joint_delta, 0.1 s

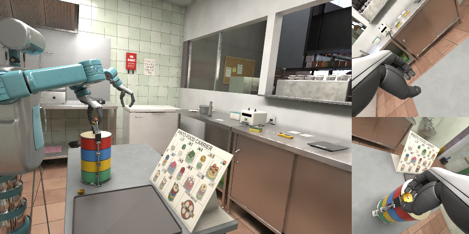R joints 112 -5 -97 104 87 -111 153, 376 18 1056, 0 0 -100, 68 -74 0, 22, tips 14 29 125, 24 65 125, 6 65 125. L joints 110 47 -93 92 72 -71 49, 598 251 1118, 0 0 -100, -100 0 0, 28, tips 15 -25 125, 21 -68 126, 4 -69 125. Torso joints 328. Base. Camera 273 -1104 1279, 45 88 -16, 89 -45 6

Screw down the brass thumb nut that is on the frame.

R537552475602419605341502t500499500i500502500m500502500 L497500499501498502501501t500500500i500500500m500500500 T502 B500500500
